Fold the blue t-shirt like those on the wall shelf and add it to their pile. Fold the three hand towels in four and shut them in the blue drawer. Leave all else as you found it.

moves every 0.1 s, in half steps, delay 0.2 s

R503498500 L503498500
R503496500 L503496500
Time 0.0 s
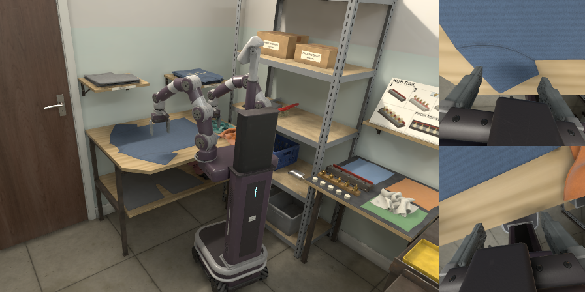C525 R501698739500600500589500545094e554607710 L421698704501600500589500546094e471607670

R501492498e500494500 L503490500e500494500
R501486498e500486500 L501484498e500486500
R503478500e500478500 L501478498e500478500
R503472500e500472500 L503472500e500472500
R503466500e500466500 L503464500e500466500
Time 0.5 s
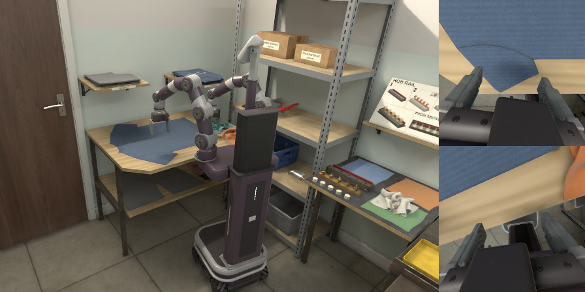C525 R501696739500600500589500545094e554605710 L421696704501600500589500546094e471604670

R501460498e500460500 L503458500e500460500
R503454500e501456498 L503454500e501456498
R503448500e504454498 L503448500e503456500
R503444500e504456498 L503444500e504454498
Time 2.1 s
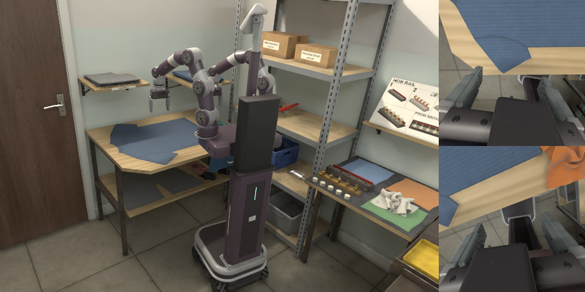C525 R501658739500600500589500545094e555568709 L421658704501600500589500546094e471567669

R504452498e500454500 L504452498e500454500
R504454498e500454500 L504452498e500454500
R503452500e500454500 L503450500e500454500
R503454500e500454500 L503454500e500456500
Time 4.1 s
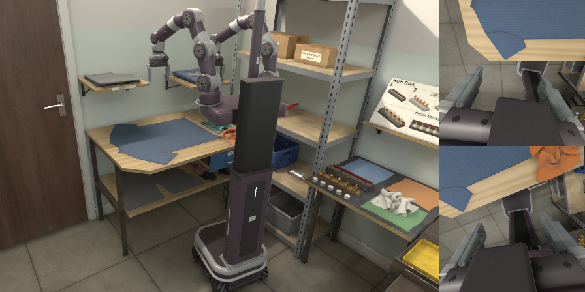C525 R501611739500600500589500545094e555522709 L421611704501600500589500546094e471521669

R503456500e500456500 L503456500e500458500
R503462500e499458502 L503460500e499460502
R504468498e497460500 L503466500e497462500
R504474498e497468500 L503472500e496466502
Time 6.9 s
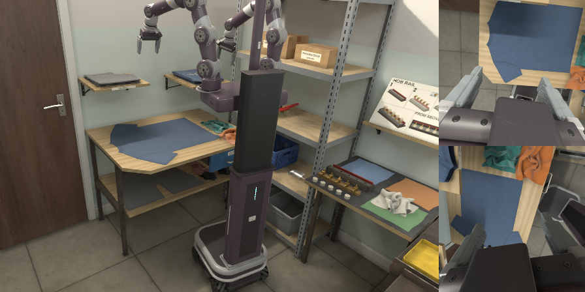C525 R517590757492596527581522445094e570503703 L403576711481595526583501556094e474504664

R522488521507536507500e503490500 L483472507510496507500e501502498
R524488522507536507500 L483472507510498507500e501500496
R525490520505536506500 L483470507510498507500
R525490520508536506500 L483470507510496507500
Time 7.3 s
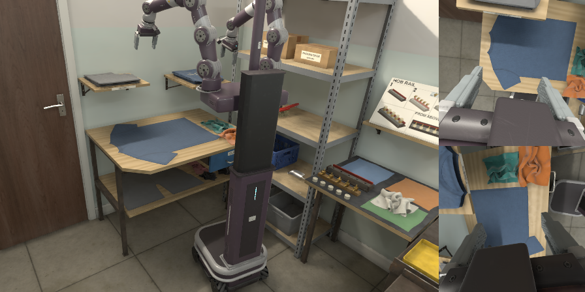C525 R522588762495594533562529427094e572502702 L399570713477592531582501558094e474505664

R525488520508536506500 L483470507510496507500
R525488520507536507500 L484470508510496507500
R525488520507536507500 L483470507510496507500
R526490519508536506500 L483470507510496507500
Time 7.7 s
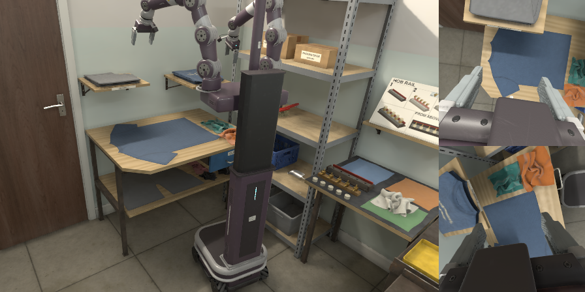C525 R527586766499592538539535415094e572502702 L395564715472589537580501560094e473504663

R523490516507534505500 L484472506508496506500
R516492512505522503500 L490482503505498503500
hold
L503498500
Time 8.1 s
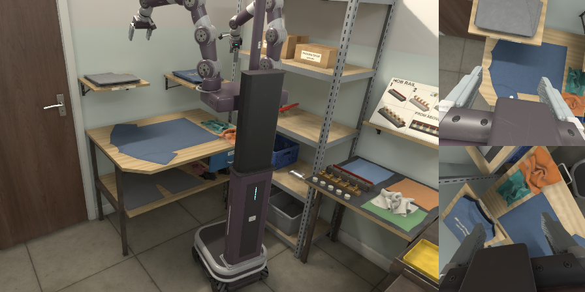C525 R531584771505591542514541410094e572502702 L390559716467585541578500562094e473504663

hold
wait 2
R504498498 L504496498
L507496497
R504498498
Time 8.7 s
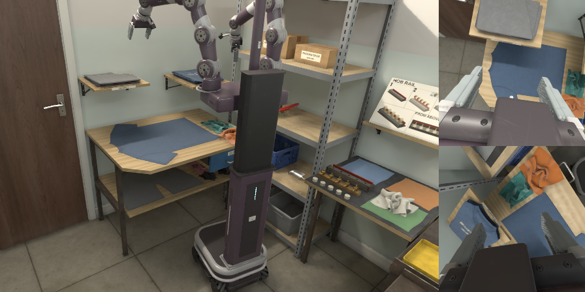C525 R531584771506590542514541410094e572502702 L390559716467585541578500562094e473504663

hold
hold
hold
R499494502501486496500 L494498467500486500500
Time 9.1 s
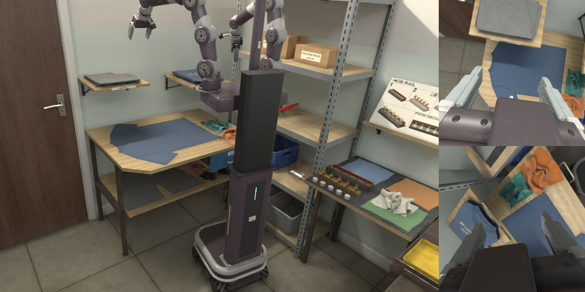C525 R531584771505590542514541410094e573502702 L391558716467585541578500562094e473504663

R492488504500472490500 L487498432500472500500
R490484503501466488500 L484498415502466501500
R492484504501466488500 L487498415500466500500
R491486506500466490500 L487498415500466500500
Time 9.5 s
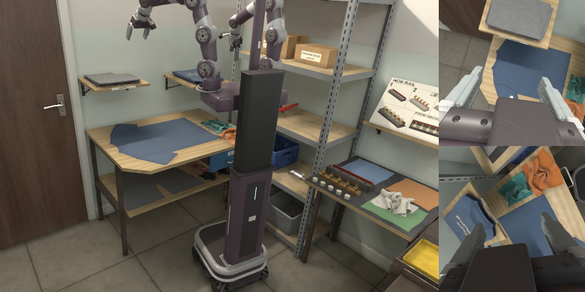C525 R530582772504590543531540414094e573502702 L388558705461585536568500573094e476503660

R490486507500466490500 L486498416500466500500
R490486507501466488500 L483500417498466499500
R491486506501466488500 L484500415498466499500
R489486505501466488500 L484500415498466499500
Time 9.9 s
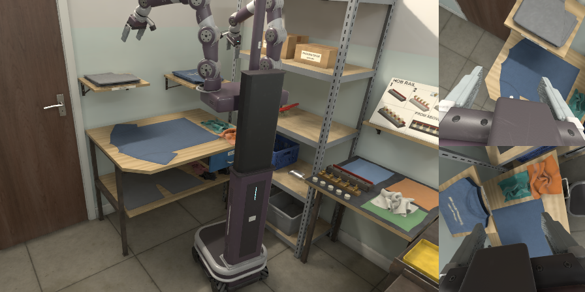C525 R527579773501590544555537425094e572502702 L385558688454585526548499588094e480502657

R489486505501466488500 L487500415499466502500
R491486506501464488500 L487500415497466500500
R491486506500466490500 L489500416498466499500
R491486506500466490500 L486498416500466500500
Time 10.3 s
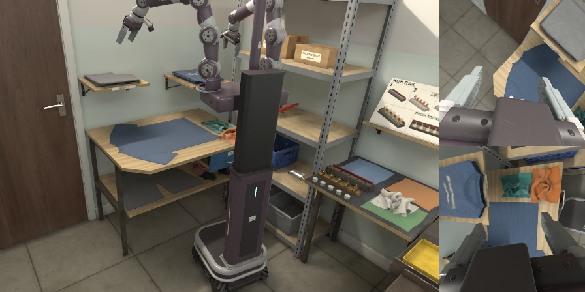C525 R525577774497590544575531442094e572501703 L382559670449585514526499597094e481502655

R490486507501466488500 L490498414499466502500
R491486509503466490500 L505500410497466500500
R493490507503466492500 L523500406498468499500
R494490508503466492500 L534498404498468499500
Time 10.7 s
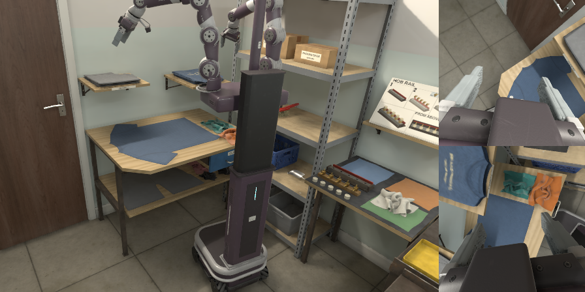C525 R522574776494590543589524463094e572501703 L380559652447585502502499600094e481502653

R494490508503466492500 L539496405500468500500
R493490510504464491500 L539498405500470500500
R493490510504464491500 L536500405497470500500
R493490510503466492500 L534500404497468498500
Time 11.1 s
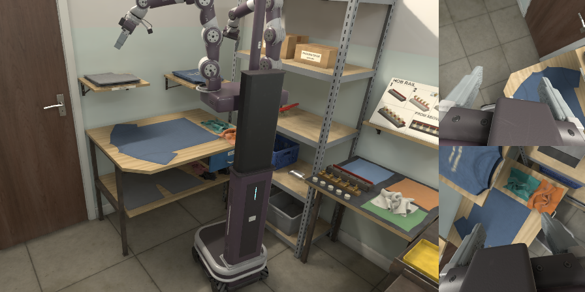C525 R520572777488589543597519487094e572501704 L388559633448585491481498598094e486502651

R491490509503466492500 L534500404498468499500
R491490509503464492500 L536498405498468499500
R491490509503464492500 L536498405498470499500
R493490510503466492500 L537498404498470499500
